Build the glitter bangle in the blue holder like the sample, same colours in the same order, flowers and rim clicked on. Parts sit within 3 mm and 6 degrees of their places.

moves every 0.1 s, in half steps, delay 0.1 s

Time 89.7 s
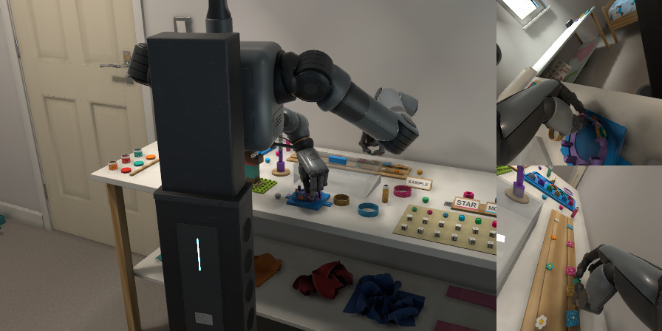C523 R607673679500600500443500582002t517532608i525556610m506544566r487541558e595617578 L543674606505600495452507588000t517464623i524444625m506455564r486457556e457594664

hold
hold
Rm500501499r500501499
hold
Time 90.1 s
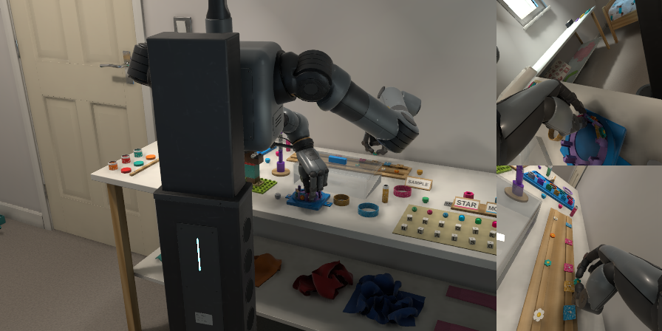C523 R608673679500600500443500582002t517532608i525556610m506544564r487542557e595617578 L543674606505600495452507588000t516464624i524444625m506455564r486457556e457594664

hold
R499518498500504500500t502511495i499490494
R497534499t502513494i499488493
R497534499500504500500i499488492
R500522500t503514493i499487492
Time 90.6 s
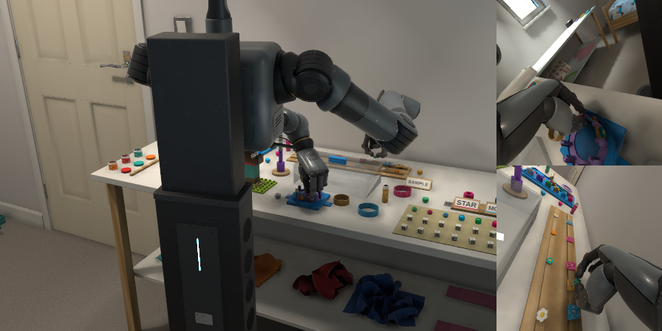C523 R607677678500600500444500583002t516532608i525556610m506545563r486543556e594618578 L543674606505600495452507588000t516464624i524444625m506455564r486457556e457594664

R499520498
R497518499
R499524498 Lt503489497
R501528497
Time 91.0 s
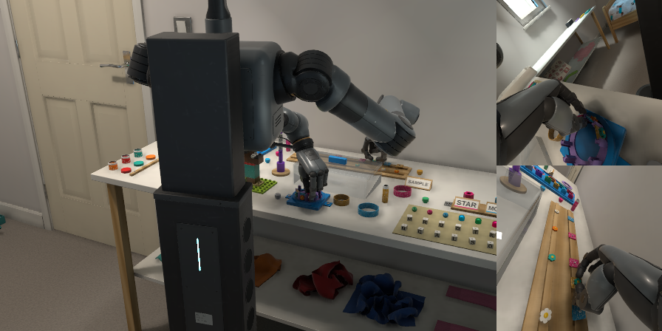C523 R607680679500600501445499584002t516532608i525556609m506545563r486543556e593620578 L543674605505600495452507588000t516464624i524444625m506455564r486457556e457594664

R501528497
R501524496
R501512496
R501500496
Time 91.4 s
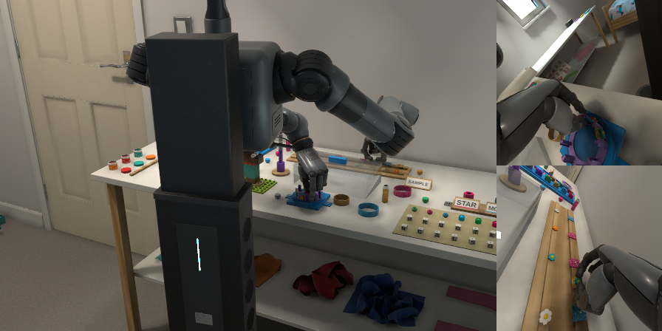C523 R607680679500600501445499584002t516532606i525556609m506545563r486543556e593620579 L543674605505600495452507588000t516464624i524444625m506455564r486457556e457594663

R501496497
hold
hold
R499500498
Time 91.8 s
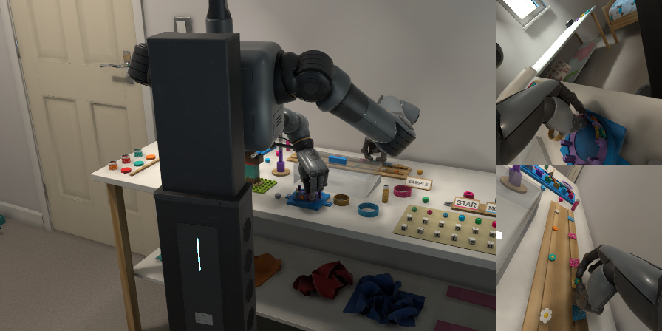C523 R607680678500600500445500584002t516533607i525557610m506545563r486543556e593620578 L543674606505600495452507587000t516464624i524444625m506455564r486457556e457594664

hold
R500500500
hold
Rt502509496i499490494
Rt501503499i500497498
